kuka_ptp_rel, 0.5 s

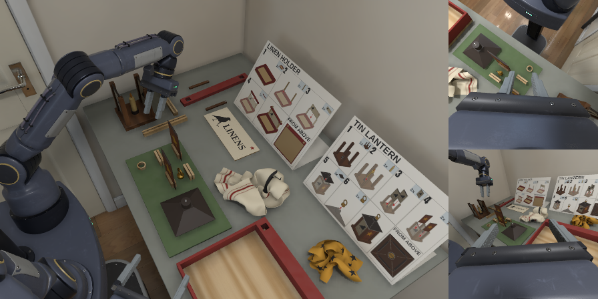R joints 70 -4 0 136 63 86 32, 302 -288 1080, 75 63 -18, 64 -77 -5, 110. L joints -24 52 -59 62 29 111 9, 478 226 1047, -48 -28 -83, -52 85 1, 36. Torso joints 516. Base. Camera 278 -626 1860, 31 57 -76, 88 -48 0

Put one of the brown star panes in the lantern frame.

R: PTP_REL {A1 -0.02, A2 -0.14, A3 0.02, A4 -0.02, A5 0.01, A6 0.04, A7 0.15}
L: PTP_REL {A1 -6.90, A2 -2.52, A3 -3.95, A4 13.24, A5 13.57, A6 -11.11, A7 20.59}
